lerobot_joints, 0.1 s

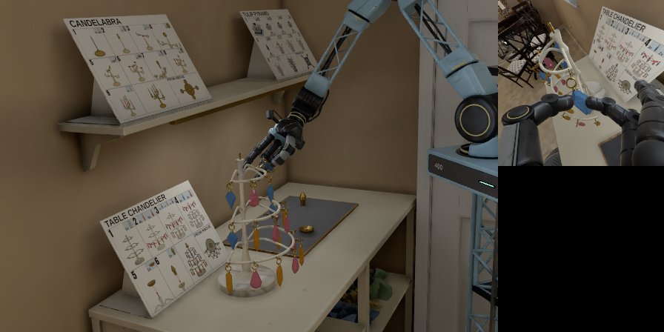R joints 69 33 27 121 69 40 -23, 627 -282 336, 68 42 -60, 26 -91 -33, 18, tips 0 -24 158, 30 101 173, 0 17 161, -30 101 173. Torso joints 652. Base. Camera 1190 1318 788, -29 -92 -26, -95 31 -5
{"j1.pos": 68.7, "j2.pos": 32.7, "j3.pos": 26.9, "j4.pos": 120.7, "j5.pos": 69.2, "j6.pos": 40.5, "j7.pos": -23.2, "grip.pos": 12, "thumb_x.pos": 0.0, "thumb_y.pos": -24.0, "thumb_z.pos": 157.9, "index_x.pos": 30.3, "index_y.pos": 100.9, "index_z.pos": 173.1, "middle_x.pos": 0.0, "middle_y.pos": 17.3, "middle_z.pos": 160.6, "ring_x.pos": -30.3, "ring_y.pos": 100.5, "ring_z.pos": 173.1, "t1.pos": 651.9, "forward.pos": 0.0, "left.pos": 0.0, "turn_left.pos": 0.0}

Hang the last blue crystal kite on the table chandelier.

{"j1.pos": 68.2, "j2.pos": 33.3, "j3.pos": 27.5, "j4.pos": 120.9, "j5.pos": 70.8, "j6.pos": 39.1, "j7.pos": -24.1, "grip.pos": 2, "thumb_x.pos": 0.0, "thumb_y.pos": -20.9, "thumb_z.pos": 156.8, "index_x.pos": 30.3, "index_y.pos": 101.6, "index_z.pos": 172.7, "middle_x.pos": 0.0, "middle_y.pos": 12.3, "middle_z.pos": 158.5, "ring_x.pos": -30.3, "ring_y.pos": 100.7, "ring_z.pos": 173.0, "t1.pos": 651.9, "forward.pos": -0.1, "left.pos": -0.1, "turn_left.pos": 0.0}
